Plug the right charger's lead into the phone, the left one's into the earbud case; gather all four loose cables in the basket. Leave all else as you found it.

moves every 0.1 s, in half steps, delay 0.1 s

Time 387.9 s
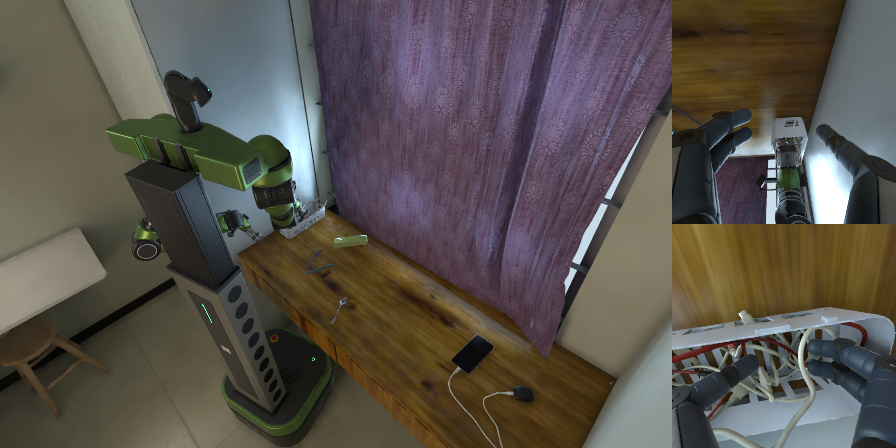C540 R415817622492600494426490433046t500468629i512531630m488530630e425731534 L374789580530589535439490579070t500544644i512457645m488457645e292732505

R497496495
R496494493
R494488490
R492478490
R490464489
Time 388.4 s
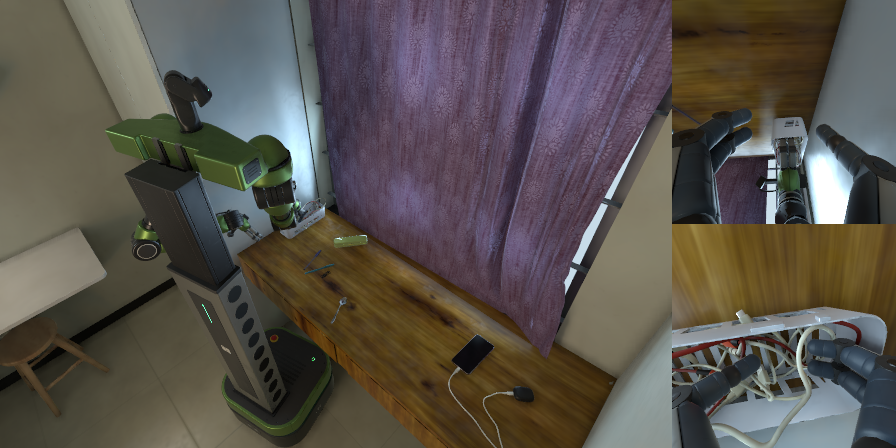C540 R415816621492600494426490433045t500468629i512531630m488530630e425732533 L374789580530589535439490579070t500544644i512457645m488457645e292732505

R492448492
R496434493
R501426496
R506420500
R515420504502500501500
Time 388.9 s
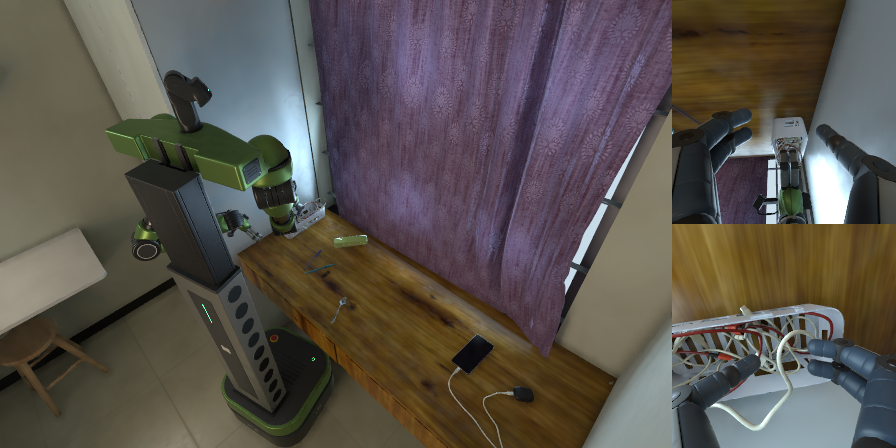C540 R414804620492600494426491433045t500468629i512531630m488530630e425735529 L374789580530589535439490579070t500544644i512457645m488457645e292732505

R526424505506498500500
R537428508511498499500
R547432510513500499500
R549436511515500500500
R547444510513500499500
